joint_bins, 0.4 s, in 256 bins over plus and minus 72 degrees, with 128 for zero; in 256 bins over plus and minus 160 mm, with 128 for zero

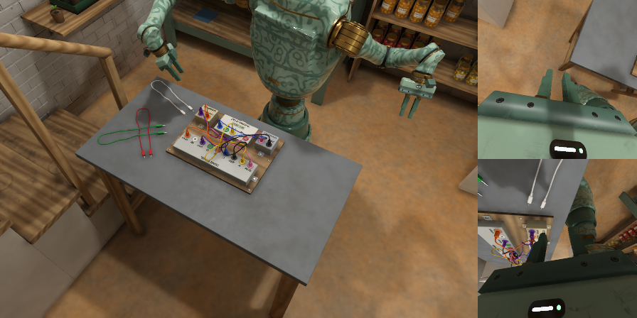R joints 81 68 -84 99 -101 103 -127, 405 -319 171, -25 39 -89, -84 -54 0, 42. L joints -45 9 103 138 131 -126 26, 59 533 239, 48 17 -86, 34 -94 0, 20. Torso joints 364. Base. Camera 1137 643 1195, -44 -38 -81, -65 76 0

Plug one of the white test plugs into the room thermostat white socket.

101 137 138 119 171 92 144 55 128 128 128 128 128 128 128 46 128 128 128 128
